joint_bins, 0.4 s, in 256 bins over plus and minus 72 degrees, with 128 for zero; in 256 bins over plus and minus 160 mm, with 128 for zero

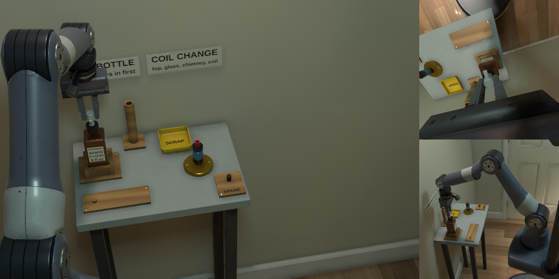R joints -4 46 66 0 67 -11, 601 38 192, 1 0 -100, -26 97 0, 21. Torso joints 543. Base. Camera -640 -400 1245, 74 8 -67, 9 -100 -2

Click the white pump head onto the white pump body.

128 130 129 128 125 128 1 128 128 128 128
